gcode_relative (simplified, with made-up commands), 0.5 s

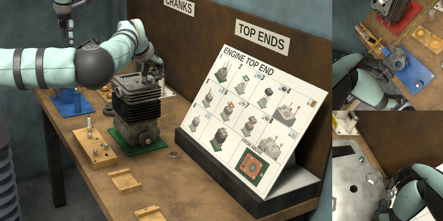R 615 -107 992, -1 -1 -100, 95 30 -1, 11, tips 15 23 90, 16 55 92, 5 38 53. L 455 230 1047, -1 -42 -91, 0 -91 42, 32, tips 13 -16 105, 20 -61 105, 5 -62 105. Base. Camera 96 -1165 1477, 42 79 -44, 89 -46 2

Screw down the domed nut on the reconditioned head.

T1 G91 G1 X1.0 Y2.5 Z0.7 A-0.2 B-0.3 C59.7 S2.9
T1 M100 (thumb) 0.1 5.1 -0.1
T1 M100 (index) -0.5 -5.2 -1.0
T1 M100 (middle) 0.0 -0.5 8.9
T2 G91 G1 X0.3 Y-0.2 Z-0.1 A0.0 B0.0 C0.0 S32.6
